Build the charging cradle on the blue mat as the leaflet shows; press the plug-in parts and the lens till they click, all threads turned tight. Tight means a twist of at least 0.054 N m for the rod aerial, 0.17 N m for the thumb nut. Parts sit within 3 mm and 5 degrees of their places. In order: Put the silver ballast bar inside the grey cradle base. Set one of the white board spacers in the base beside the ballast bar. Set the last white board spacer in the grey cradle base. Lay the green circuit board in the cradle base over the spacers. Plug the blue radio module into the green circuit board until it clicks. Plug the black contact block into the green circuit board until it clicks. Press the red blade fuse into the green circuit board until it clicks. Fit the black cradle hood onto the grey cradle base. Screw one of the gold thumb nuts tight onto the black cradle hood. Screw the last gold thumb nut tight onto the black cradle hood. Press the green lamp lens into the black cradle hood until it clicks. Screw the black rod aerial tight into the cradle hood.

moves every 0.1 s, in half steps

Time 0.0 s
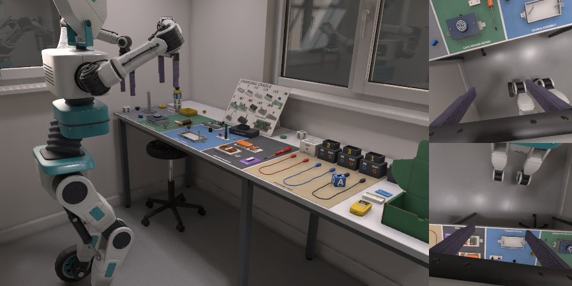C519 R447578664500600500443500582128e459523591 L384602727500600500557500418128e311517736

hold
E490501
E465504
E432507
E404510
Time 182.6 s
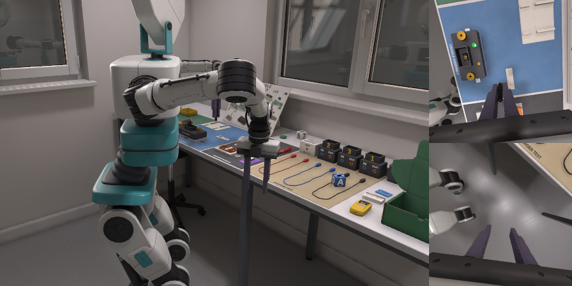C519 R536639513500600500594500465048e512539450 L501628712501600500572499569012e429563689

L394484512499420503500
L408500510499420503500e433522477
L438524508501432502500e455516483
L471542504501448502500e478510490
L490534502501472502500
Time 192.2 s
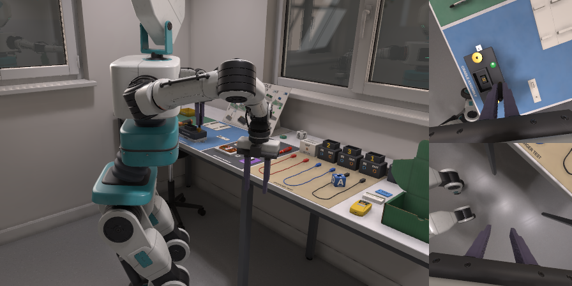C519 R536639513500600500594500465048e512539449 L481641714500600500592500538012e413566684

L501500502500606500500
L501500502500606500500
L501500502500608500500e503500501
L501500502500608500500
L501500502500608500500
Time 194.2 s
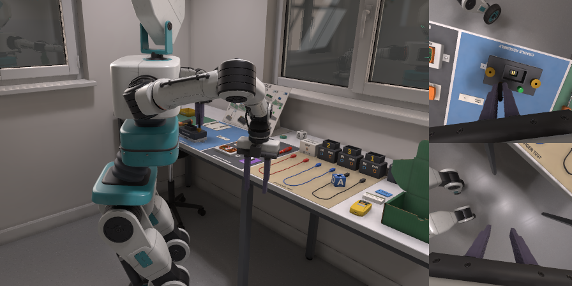C519 R536639513500600500594500465048e512539450 L482641715500600500416500555012e413564684

L500500496500592500500e500500500
L501500497500516500500
L500500500500436500500
L500500500500400500500e500502500
L500500500500394500500
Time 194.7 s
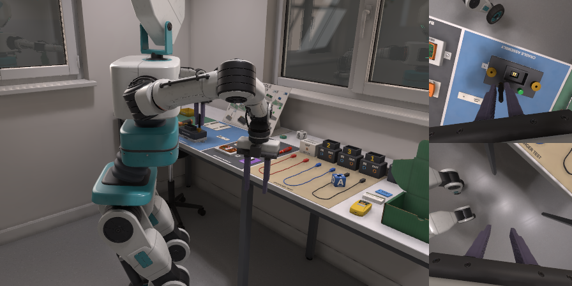C519 R536639513500600500594500465048e512539449 L482641714500600500405500531021e413564684

L500500500500394500500e499508498
L500500500500394500500
L501500502500394500500
L500500500500394500500
L500500500500394500500e497506499
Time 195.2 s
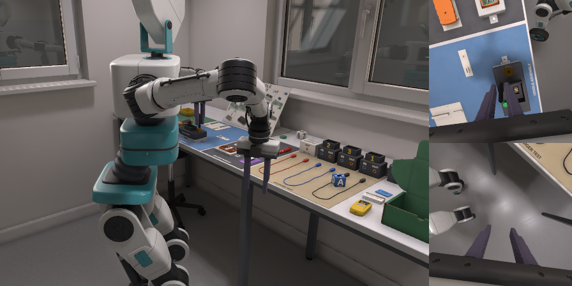C519 R536639513500600500594500465048e513538450 L482641714500600500424500435021e413564684

L500500500500394500500
L500500500500392500500
L500500500500392500500e500500500
L500500500500394500500
L500500500500394500500e500504500
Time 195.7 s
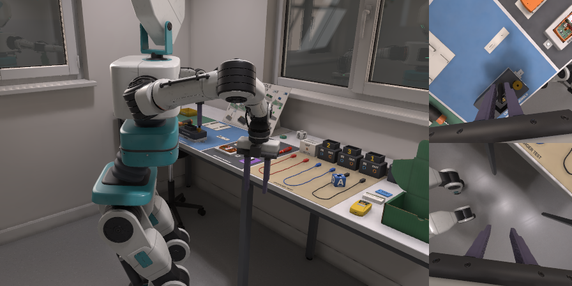C519 R536639513500600500594500465048e512539449 L482641715500600500515500401021e413565684

L500500500500394500500
L500500500500394500500e499508498
L500500500498394501500
L500500500499394498500
L500500500500394500500e497504499
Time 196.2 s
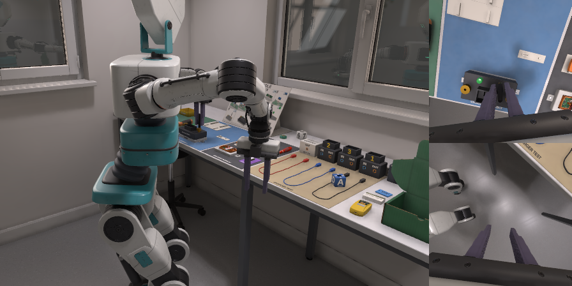C519 R536639513500600500594500465048e512538450 L481641715500600500592500461021e413566684

L500500500500394500500
L500500500500394500500
L500500500500394500500e500502500
L502500499500394500500
L500500500500394500500e499508498
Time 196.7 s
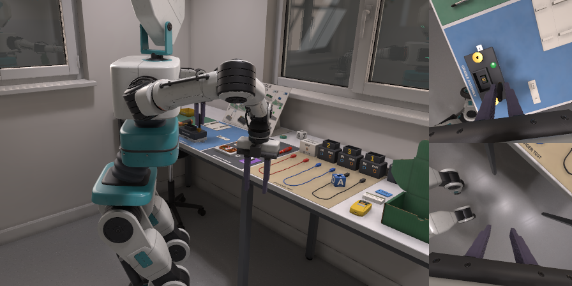C519 R536639513500600500594500465048e512539449 L482641715500600500581500558021e413566684

L500500500500394500500
L500500500499394498500
L500500500500394500500e497502499
L498500501500400500479
L500500500500432500500
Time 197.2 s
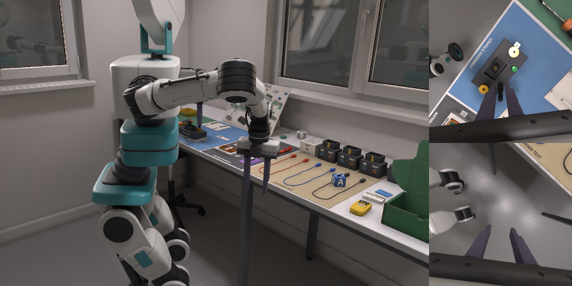C519 R536639513500600500594500465048e512539450 L481641715500600500499500600021e413567684

L500500500500468500500
L500500500500490500500
hold
hold
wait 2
L500500500500546500500e499508498
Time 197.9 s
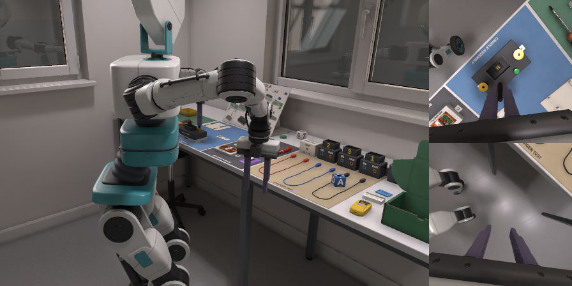C519 R536639513500600500594500465048e512539449 L482641715500600500496500600012e413567684

L500500500500592500500
L500500500500606500500
L500500500500606500500
L500500500500606500500e497502499
L500500500500606500500
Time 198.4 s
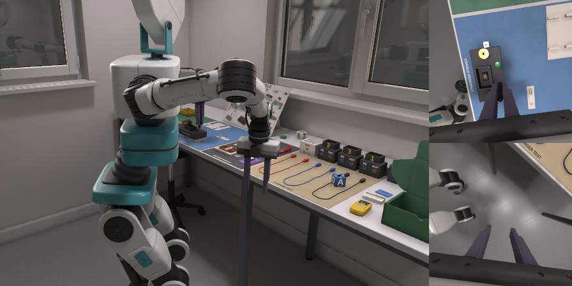C519 R536639513500600500594500465048e512538450 L481641714500600500582500557012e413567684

L500500500500608500500
L500500500500608500500e500498500
L500500500500608500500
L500500500500608500500
L502500499500606500500e500500500
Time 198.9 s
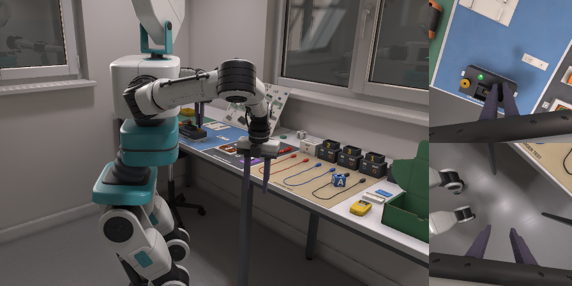C519 R536639513500600500594500465048e512538450 L481641714500600500591500458012e413566684

L502500499500606500500
L502500499500608500500
L502500499500608500500e500500500
L502500499500608500500
L502500499500608500500
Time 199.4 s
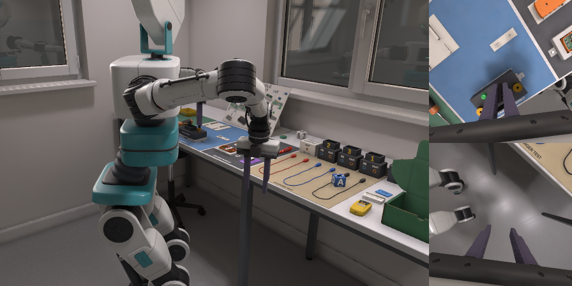C519 R536639513500600500594500465048e512539450 L481641715500600500511500401012e413566684

L502500499500608500500e503500501
L502500499500606500500
L502500499500606500500
L502500499500608500500e503500501
L502500499500608500500
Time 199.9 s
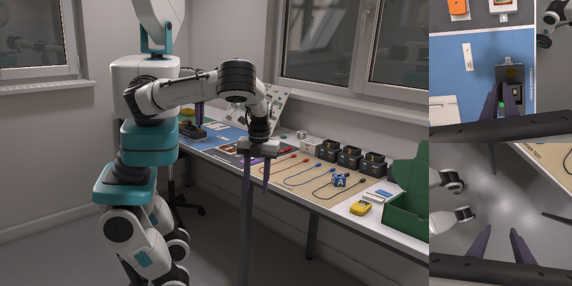C519 R536639513500600500594500465048e512538450 L481641715500600500421500439012e413565684

L501500497500608500500
L501500497500608500500e503500501
L501500497500606500500
L501500497500606500500
L501500497500608500510e503502501
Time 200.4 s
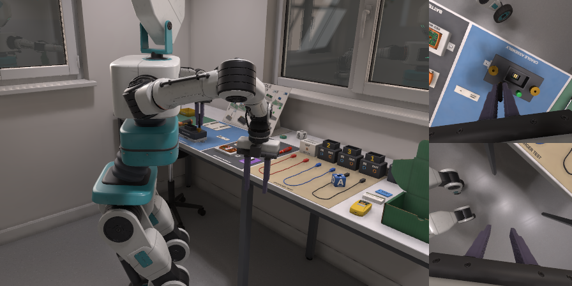C519 R536639513500600500594500465048e512538450 L481641715500600500407500536012e413564684

L501500497500608500509
L501500497500592500500
L501500497500518500500
L499500498500440500500e500504500
L500500500500406500500
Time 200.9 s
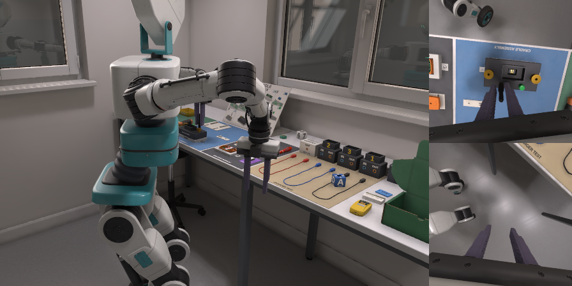C519 R536639513500600500594500465048e512539449 L482641714500600500414500551021e413564684

L500500500500398500500
L500500500500398500500e500502500
L500500500500398500500
L500500500500398500500e499508498
L500500500500398500500
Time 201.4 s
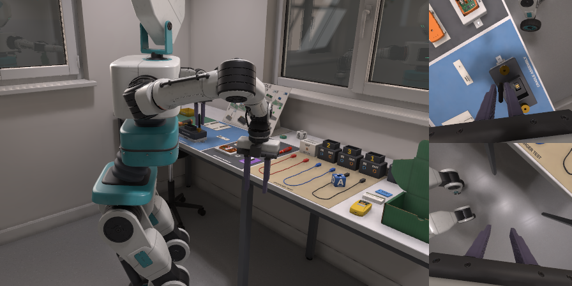C519 R536639513500600500594500465048e512538449 L482641714500600500410500457021e413565684

L500502500500398500500
L498502501500400500500e500504500
L500498500500400500500
L500500500498398501500
L500500500498398501500e505504502
